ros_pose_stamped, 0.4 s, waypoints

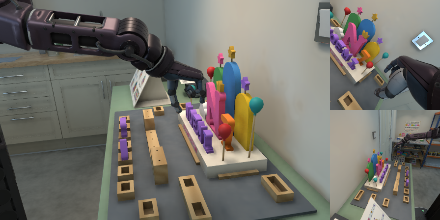R 309 -590 248, 18 -3 -98, 97 -18 18, 31, tips 12 9 104, 13 69 105, 6 36 62, -9 34 56, -18 33 50. Base. Camera -63 -1059 463, 51 79 -36, 83 -56 -6
pose: {position: {x: 0.3089, y: -0.5896, z: 0.2478}, orientation: {x: 0.766, y: 0.636, z: 0.059, w: 0.070}}
gripper: {position: 0.0311}
thumb: {thumb_x: 0.0122, thumb_y: 0.0092, thumb_z: 0.1041}
index: {index_x: 0.0129, index_y: 0.0693, index_z: 0.1049}
middle: {middle_x: 0.0056, middle_y: 0.0364, middle_z: 0.0617}
ring: {ring_x: -0.0087, ring_y: 0.0336, ring_z: 0.0558}
little: {little_x: -0.0182, little_y: 0.0328, little_z: 0.0503}
base: {forward: 0.0000, left: 0.0000, turn_left: 0.000}

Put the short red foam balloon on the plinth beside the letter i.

pose: {position: {x: 0.2897, y: -0.5922, z: 0.2394}, orientation: {x: 0.767, y: 0.636, z: 0.059, w: 0.069}}
gripper: {position: 0.0314}
thumb: {thumb_x: 0.0123, thumb_y: 0.0093, thumb_z: 0.1041}
index: {index_x: 0.0129, index_y: 0.0692, index_z: 0.1050}
middle: {middle_x: 0.0056, middle_y: 0.0372, middle_z: 0.0611}
ring: {ring_x: -0.0088, ring_y: 0.0335, ring_z: 0.0557}
little: {little_x: -0.0180, little_y: 0.0327, little_z: 0.0503}
